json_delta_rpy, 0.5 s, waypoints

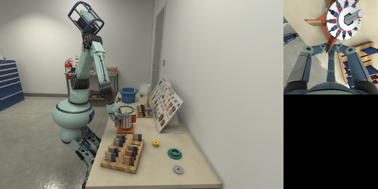R 301 -257 113, 23 17 -96, 52 -85 -3, 3, tips 0 -13 145, 6 5 143, -5 5 144. Base. Camera 407 -1137 612, 7 94 -33, 100 -6 5

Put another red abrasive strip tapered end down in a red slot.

{"arm": {"rotation": {"roll": -0.1, "pitch": -0.1, "yaw": 0.0}, "grip": 0.07, "thumb": {"thumb_x": 0.0, "thumb_y": -2.6, "thumb_z": -0.3}, "index": {"index_x": 2.7, "index_y": 1.8, "index_z": -0.2}, "middle": {"middle_x": -2.7, "middle_y": 1.8, "middle_z": -0.2}}, "base": {"forward": -0.1, "left": 0.1, "turn_left": 0.0}}
